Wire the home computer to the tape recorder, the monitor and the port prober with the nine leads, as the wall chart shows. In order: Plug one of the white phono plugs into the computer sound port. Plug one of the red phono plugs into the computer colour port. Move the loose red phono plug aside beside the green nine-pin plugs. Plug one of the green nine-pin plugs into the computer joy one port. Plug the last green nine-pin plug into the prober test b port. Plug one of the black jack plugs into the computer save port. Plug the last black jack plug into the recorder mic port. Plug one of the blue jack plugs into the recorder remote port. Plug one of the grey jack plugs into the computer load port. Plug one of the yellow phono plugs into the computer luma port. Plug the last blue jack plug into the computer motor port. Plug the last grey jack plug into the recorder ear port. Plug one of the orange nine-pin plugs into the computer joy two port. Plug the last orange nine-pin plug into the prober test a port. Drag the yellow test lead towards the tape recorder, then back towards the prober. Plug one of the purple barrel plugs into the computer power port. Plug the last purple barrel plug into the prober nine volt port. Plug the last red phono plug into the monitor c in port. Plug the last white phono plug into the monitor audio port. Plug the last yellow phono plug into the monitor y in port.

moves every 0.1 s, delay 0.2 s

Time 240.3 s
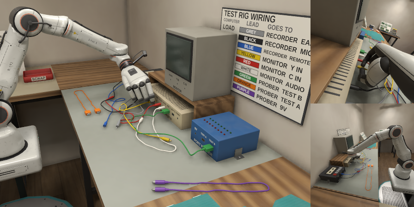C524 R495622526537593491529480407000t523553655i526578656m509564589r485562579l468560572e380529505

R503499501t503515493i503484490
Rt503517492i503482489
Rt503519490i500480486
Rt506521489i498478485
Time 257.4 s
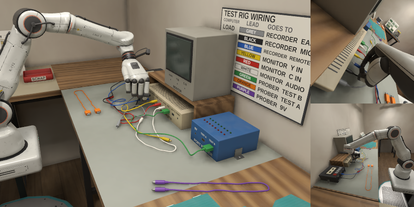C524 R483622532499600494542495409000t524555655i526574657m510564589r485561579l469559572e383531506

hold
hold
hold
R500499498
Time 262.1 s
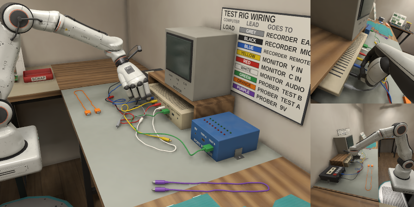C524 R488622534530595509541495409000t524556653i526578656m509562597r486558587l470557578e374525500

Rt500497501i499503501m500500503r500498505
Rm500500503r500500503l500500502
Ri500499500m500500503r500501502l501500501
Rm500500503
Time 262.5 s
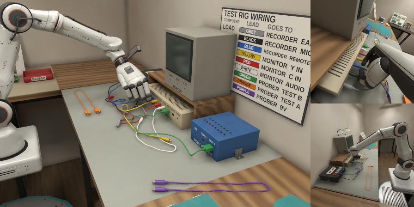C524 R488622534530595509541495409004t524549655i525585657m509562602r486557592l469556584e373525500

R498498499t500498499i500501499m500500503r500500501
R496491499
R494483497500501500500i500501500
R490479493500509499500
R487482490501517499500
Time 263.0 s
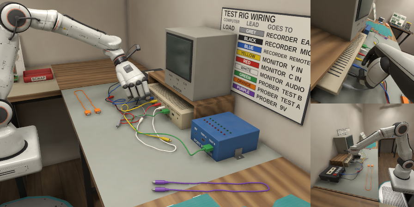C524 R486618533530595508541495409006t524547654i525586656m509562605r486557593l470556585e371524498

R487487488502525499500t500500501
R487492486502530499500
R487497485501532499500
R487499484501532499500
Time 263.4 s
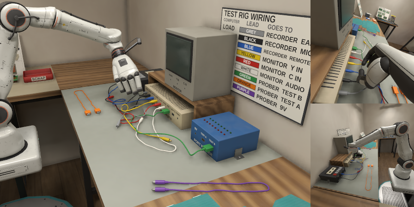C524 R481612528533594500508497400006t524547655i525586657m509562605r486557593l470556585e373525500

R487500483502531499500
R487501482502531500500
R488502482502531500500
R488502483502532499500
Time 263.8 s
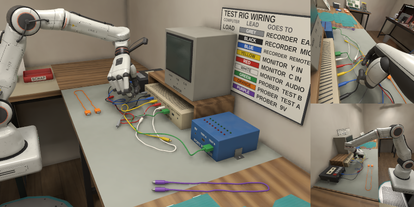C524 R475612520532594487462500407006t524547655i525586657m509562605r486557593l470556585e380529504

R488502483502532499500
R488503482502532499500
R489504482502532500500
R489505482502532500500
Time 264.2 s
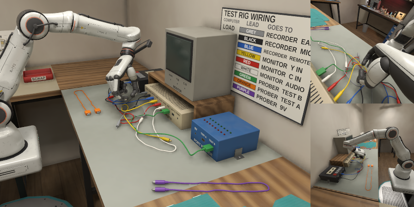C524 R471613514526594478428504430006t524547655i525586657m509562605r486557593l470556585e386532504

R489506482502531499500
R489506482502531499500
R491507483502530499500
R493509485502527499500
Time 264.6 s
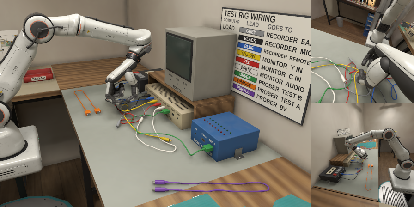C524 R465615506514594470403507477006t524547655i525586657m509562605r486557593l470556585e393534499

R495510489502520499500
R497510492502513499500
R498511493501507500500
R498511494
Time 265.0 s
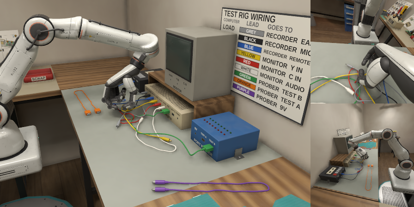C524 R462620501505595468401508509006t524547655i525586657m509562605r486557593l470556585e396535494

R499507497
hold
hold
hold
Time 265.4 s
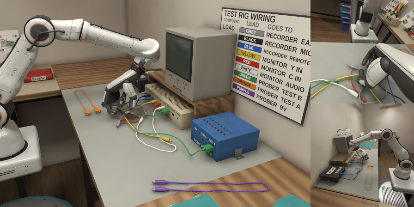C524 R462623499504595469401508511006t524547655i525586657m509562605r486557593l470556585e397536494

hold
R499501491503502499500
R498502483505505499500
R498504478507507499500
R499507479507506499500
R499510484505504499500
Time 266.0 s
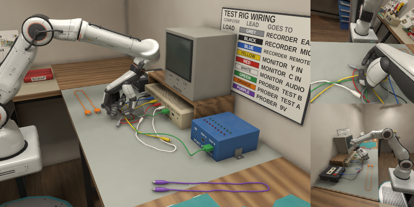C524 R462624495504596473402508516006t524547655i525586657m509562605r486557593l470556585e395534489

R498512491
R498511495
R499508498
R499503499
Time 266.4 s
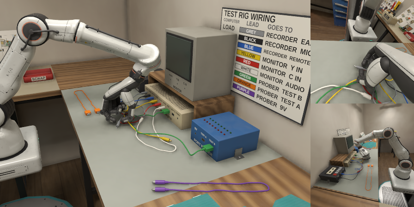C524 R461629490503598479403508521006t524547655i525586657m509562605r486557593l470556585e396534487

R499500499
R499500499
hold
hold
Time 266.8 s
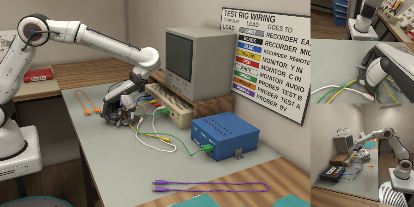C524 R462630489503598478403508521006t524547655i525586657m509562605r486557593l470556585e396534487

Rt500505499i500495500
hold
Rt500504500i500495500
Rt500503500i501495500
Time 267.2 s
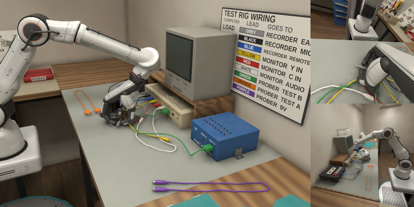C524 R461630489503598478403508521002t524550655i525583657m509562605r486557593l470556585e396534487

Rt501503498i501495498l500500499
Rt502513493i503486492m500500496r500501497l500500497
Rt503522488i504478487r500500496l501500496
Rt503524487i504477486m500500495r500500496l501501496
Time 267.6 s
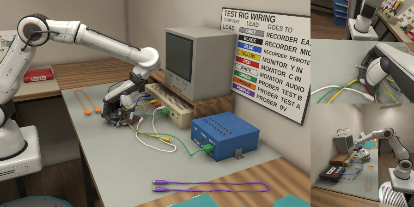C524 R461630489503598478403508521000t525552654i526580657m509562605r486557593l470556584e396534487

R499496500i504478486m500500495r500500496l501501496
R499492500i504478486m500500496r500500496l501501497
R499487500t503520490i503481489m500500496r500501496l501501497
R499485501t503516493i503485492m500500496r500501496l500501497
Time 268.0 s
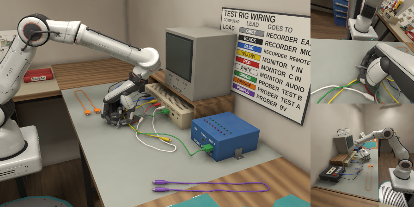C524 R462630489503598478403508521000t524553653i527578656m509562598r486557588l470557579e395533487

R499484502t502512495i502489494m500500496r500501496l500501497
R499484504t502510496i502490495m500500496r500501496l500501497
R498486504m500500496r499501497l500501497
R498489503
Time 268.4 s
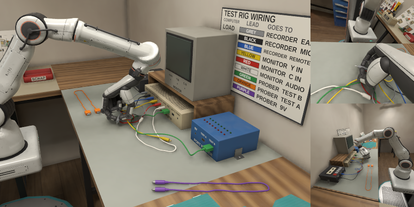C524 R462623490504598479403508521000t524553654i526579656m509562593r486558583l470558575e394532487

R499493501t502511495m500502498r499502498l500501499
hold
hold
hold
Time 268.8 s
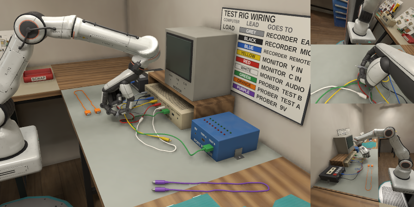C524 R461619491504598479403508521000t524553654i527579657m509564589r486560580l469560572e393532487

hold
hold
hold
R499500498500501500500
R499501497500502500500
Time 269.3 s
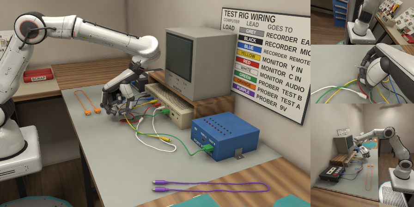C524 R461620491503598478403508521000t524553654i527579657m509564589r486560579l469560572e393532487

R499500499500500500500
R499497503500497500500
R499494507500494500500
R500492509500491500500
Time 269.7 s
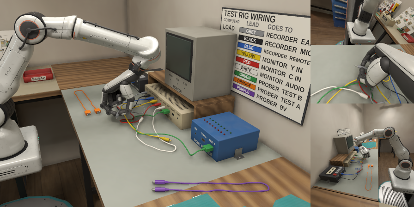C524 R461620491503598478403508521000t524553654i527579657m509564589r486560579l469560572e393532487

R500490512500489500500
R500489514500487500500t502513494i502487493r500501500
R499488516500486500500t503516492i503484491
R499488518500484500500t503518491i503482489
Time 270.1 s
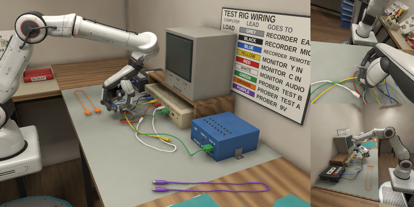C524 R462616496507598479400508505000t524553654i527579657m509564589r486560579l469560572e392532490

R499488520500483500500t503520489i499481487
R499489521499481500500t505523487i499479486
R499490521499481500500t506524487
R499491522500481500500i504478486
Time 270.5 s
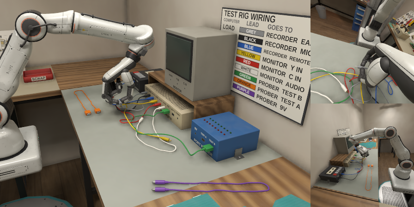C524 R462611505512598482403508479000t523553654i527578656m509564589r486561579l469560572e389531495

R499493522500481500500
R498496522500480500500
R498498523500480500500
R497499523500480499500
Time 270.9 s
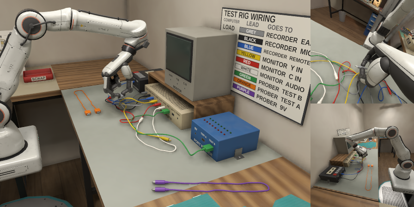C524 R462609515516598486413508451000t523553654i526578656m509564589r486561579l469560572e386530499

R497499523500481499500
R497499522500481500500
R498499522500482500500
R497500522501482500500
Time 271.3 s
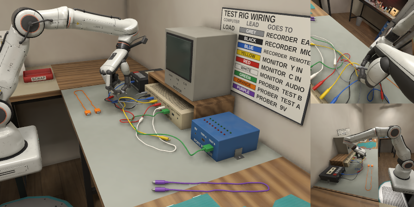C524 R462609525520598491431508428000t523553654i526578656m509564589r486561579l469560572e382529503

R496500521501482500500
R496500520500483500500
R497500520500484499500
R497500520501484499500
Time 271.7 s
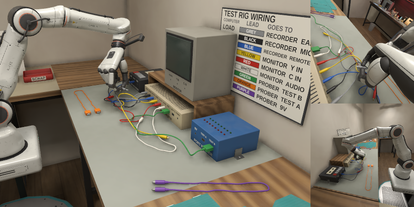C524 R461609535521598497453507412000t523553654i526578656m509564589r486561579l469560572e378528505

R496500519501484500500
R497501518500485500500
R497502518500486500500
R496502519501486499500
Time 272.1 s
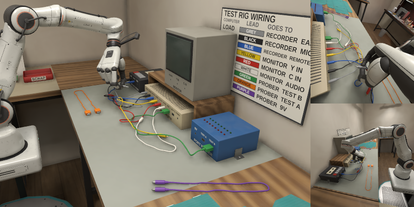C524 R460610544522598502475508403000t523553654i526578656m509564589r486561579l469560572e375527507

R497500523502488498500
R498499528502490496500
R497501535503488493500
R494504540504485491500
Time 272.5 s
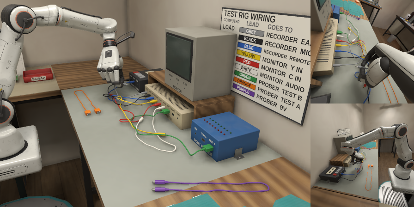C524 R459611555523597507494509401000t523553654i526578656m509564589r486561579l469560572e372527509

R493512539505484491500
R496519535505484491500
R502521530505485491500
R509517523504487493500
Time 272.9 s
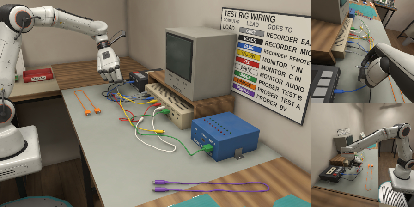C524 R458616573533593519518513402000t523553654i526578656m509564589r486561579l469560572e368527511

R514512515503491496500
R515507508502496498500
R514505505
R511503504
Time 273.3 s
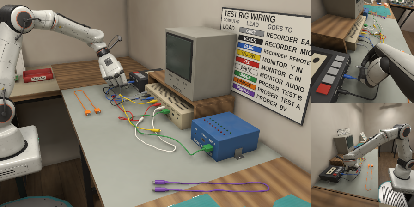C524 R463622581536590526532515406000t523553654i526578656m509564589r486561579l469560572e369528513

R505501501501500499500
hold
hold
hold
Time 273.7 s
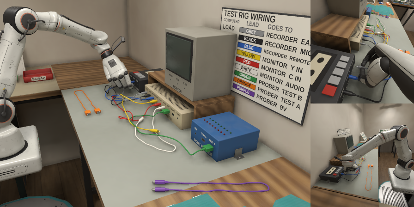C524 R466623582537589527532515406000t523553654i526578656m509564589r486561579l469560572e371529515

R500499499
hold
hold
hold
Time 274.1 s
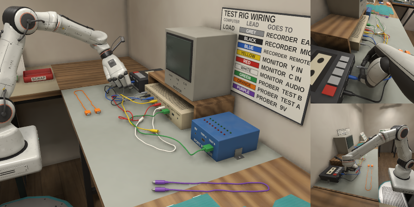C524 R466623582537589527532515407000t523553654i526578656m509564589r486561579l469560572e370529515

R500500498503499494500
R500501498505497488500
R499501498505497487500
R500501498505498488500
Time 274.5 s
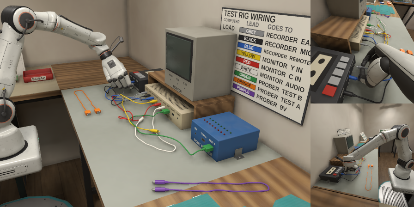C524 R467623582544585531535516408000t523553654i526578656m509564589r486561579l469560572e368527512

R501500499503499493500
R502500499
hold
hold
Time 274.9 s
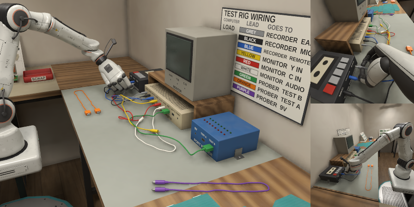C524 R467623582552578536539516409000t523553654i526578656m509564589r486561579l469560572e366526510

hold
hold
hold
hold
R500500500
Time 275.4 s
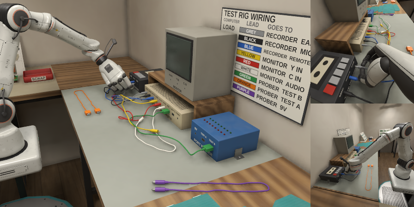C524 R468623582552578536539516409000t523553654i526578656m509564589r486561579l469560572e366526511

hold
R502500500
R503500501
R504500501
hold
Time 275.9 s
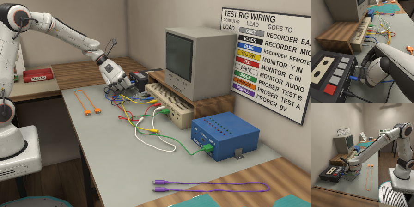C524 R468623583552578536539516409000t523553654i526578656m509564589r486561579l469560572e366526511

R504500501
R505500502
R506500502
R505501502
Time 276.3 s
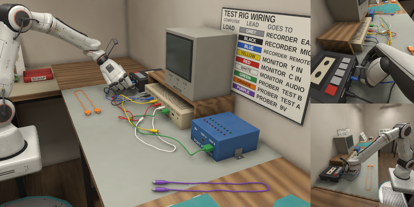C524 R469623583551578536539516409000t522553654i526578656m509564589r486561579l469560572e367527511

R505501502
hold
hold
hold
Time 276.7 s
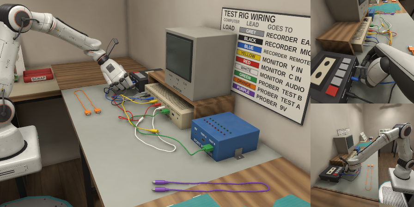C524 R470623583551578536539517409000t521553654i526578656m509564589r486561579l469560572e367527511

hold
hold
R506500503498501502500t507528484i506474483
R507499505497502504500t507530482i506472481
R508500505t508530482
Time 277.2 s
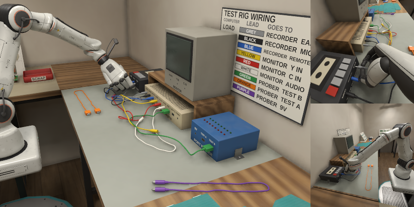C524 R470623583551578536539517409000t521553654i526578656m509564589r486561579l469560572e367527511

R508501505t510530482i506472480
R508502504
R508502504
R508502505
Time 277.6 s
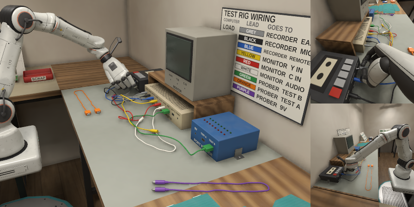C524 R472622584549580535537517409000t514556652i527577656m509564589r486561579l469560572e370528513

R508503505498501500500
R507504504
hold
Rt519526486i505476482
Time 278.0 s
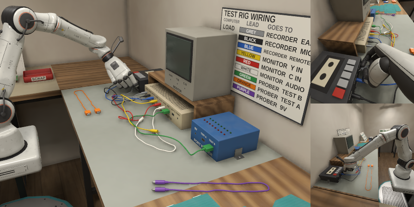C524 R474622585548581535538517409000t509558650i528574655m509564589r486561579l469560572e370529514

hold
hold
hold
R505503502
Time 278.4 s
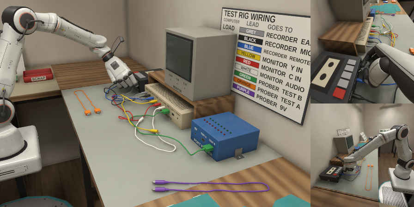C524 R474622585548581534537517409000t509558650i527573654m509564589r486561579l469560572e371529514

R505501502
R505500503
hold
hold
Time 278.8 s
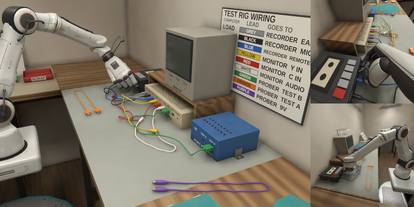C524 R474622585548581534537516408000t509558650i527573654m509564589r486561579l469560572e371529515

hold
hold
R503500501t519523488i505479485m500499502r500500501l501499501
R500500500t516512495i502491493m500498507r500499502l502497503
R500500499t512498502i499505500m500497508r500498507l501498506
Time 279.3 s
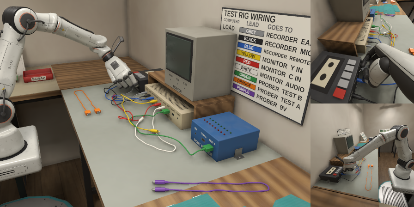C524 R474622585548581534537516408000t509558650i527573654m509564589r486560580l469559572e371529514

R500500499499500500500t510492504i498510502m499500509r500497512l501498507
R497499499496499504500t512491504i498510503m499500509l500499505
R493500499491498507500t512492503i498506501m500500503r500499506
R490501497489498508500t510496501m500500503l500500502
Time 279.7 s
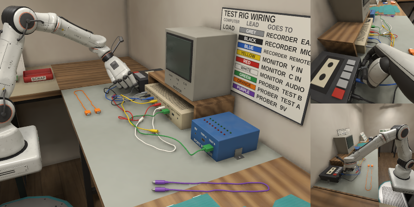C524 R473621585546582532538515409000t519551654i526584657m509562601r486557591l470556580e370529514

R490500496490498508500t503500500i499499500m500500503l500500502
R490500495490498509500i500498500l500500502
R490501495490498508500t497501500l501500502
R494500497494498505500t498501500
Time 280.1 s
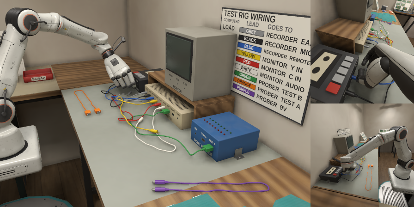C524 R468623583534592520539505408004t526548655i525585657m509561605r486557594l469556582e372531518

Rl501499501
Rl500499501
hold
hold
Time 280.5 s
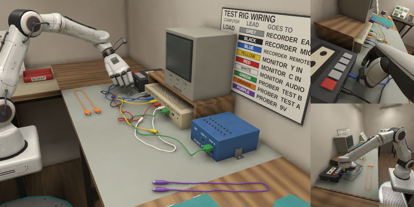C524 R466623582530594515541502409003t525549655i525585657m509561605r486557594l470555584e373532519

R499501495500494500500t498497499i500502499
R499502492499488500500
R498502489499484500500
R498502488499482500500
R499502487499480500500
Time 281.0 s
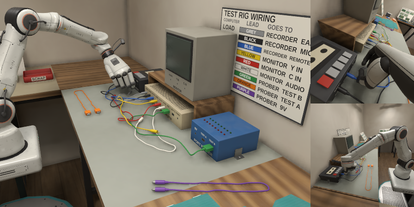C524 R466624580527595519554502416007t524546654i525587656m509562605r486557594l469555584e370529514

R499502488499480501500
R498504489499482501500t501500500
R499507491499486500500
R500510495500492500500
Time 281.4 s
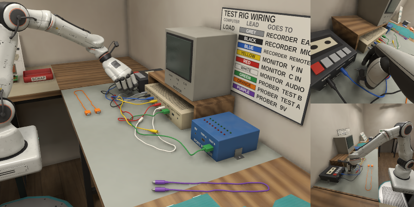C524 R465626576519595524575501434007t524546654i525587656m509562605r486557594l469555584e365524504

R501510498
R501510500
R501507500
R500503500
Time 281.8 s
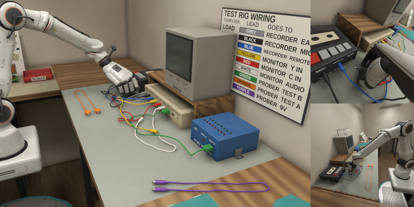C524 R465631575517595525580501440007t524546654i525587656m509562605r486557594l469555584e366524504

Rt500501501
hold
Ri499500501
hold
Rt500500501
